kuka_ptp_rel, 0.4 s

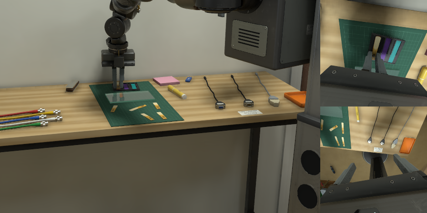R joints 120 5 -82 131 -77 30 -139, 315 -35 306, 0 0 -100, 0 -100 0, 110. L joints 88 4 -124 46 -59 20 113, 674 162 19, 6 -3 -100, -44 -90 0, 11. Torso joints 714. Base. Camera -847 1077 555, 77 -55 -33, -58 -81 1

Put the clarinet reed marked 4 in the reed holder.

R: PTP_REL {A1 -0.01, A2 0.06, A3 0.00, A4 0.05, A5 0.01, A6 -0.01, A7 -0.01}
L: PTP_REL {A1 -0.56, A2 -1.65, A3 -1.35, A4 -3.01, A5 -0.75, A6 2.15, A7 -0.93}
L: GRIP(8.5)
